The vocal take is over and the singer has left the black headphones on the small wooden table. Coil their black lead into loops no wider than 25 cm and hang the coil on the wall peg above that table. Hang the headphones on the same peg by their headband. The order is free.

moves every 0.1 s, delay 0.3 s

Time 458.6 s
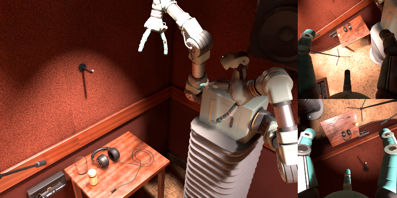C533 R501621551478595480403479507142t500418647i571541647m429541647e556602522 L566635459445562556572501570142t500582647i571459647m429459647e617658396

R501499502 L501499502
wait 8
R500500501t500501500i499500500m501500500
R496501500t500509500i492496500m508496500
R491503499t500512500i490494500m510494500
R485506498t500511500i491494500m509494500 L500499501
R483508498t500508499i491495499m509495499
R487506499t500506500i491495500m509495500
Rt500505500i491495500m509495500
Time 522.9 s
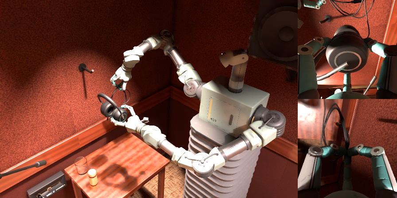C533 R452693587460589520453461579003t500489633i507505633m493505634e526633624 L460707533426498568518596522081t500548646i542477646m458476646e560713450

R476447494515480502500e495478474 L499479502492500510500
R478451494513481502500 L500482501494500508500
R483461496511485502500 L501485501495500506500
R488472497508490502500 L501488501496500505500
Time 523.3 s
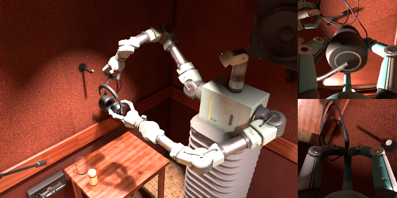C533 R442673584452584525437446556003t500489633i507505633m493505634e525622613 L459699533427496568504599511081t500549646i542477646m458476646e557706450

R495484499504494501500 L502492501
hold
R502497500500499501500
hold
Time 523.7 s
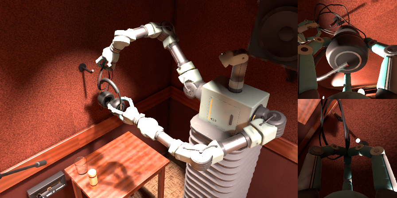C533 R435660583446580527429439537003t500489633i507505633m493505634e525618608 L458694533427495569497600504081t500549646i542477646m458476646e556702449

hold
Lt499477496i472514492m529517491
hold
R503498500
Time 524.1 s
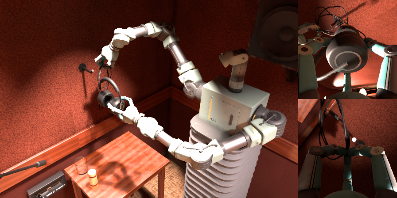C533 R434659583445579526429439535003t500489633i507505633m493505634e525618608 L458694533427495569497600504081t500549646i542477646m458476646e556702450

hold
R503497501 L504498500
hold
hold
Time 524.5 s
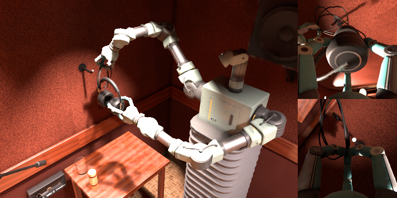C533 R434659583445579526429439535003t500489633i507505633m493505634e525618608 L458694533427495569497600504081t500549646i542476646m458476646e556702450

hold
hold
hold
hold
